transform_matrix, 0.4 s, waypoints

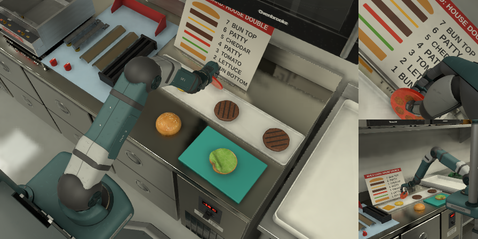R 766 48 72, 34 2 -94, 94 4 34, 9, tips 15 35 124, 21 59 125, 5 59 125. Base. Camera -46 -446 1207, 42 35 -84, 61 -79 -3
matrix: -0.047 0.939 0.340 0.766 0.999 0.044 0.016 0.048 0.000 0.340 -0.940 0.072; gripper: 0.009; thumb: 0.015 0.035 0.124; index: 0.021 0.059 0.125; middle: 0.005 0.059 0.125
base: 0.000 0.000 0.000

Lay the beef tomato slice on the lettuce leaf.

matrix: -0.047 0.954 0.295 0.764 0.999 0.044 0.016 0.048 0.002 0.296 -0.955 0.071; gripper: 0.000; thumb: 0.015 0.041 0.124; index: 0.021 0.053 0.125; middle: 0.005 0.052 0.125
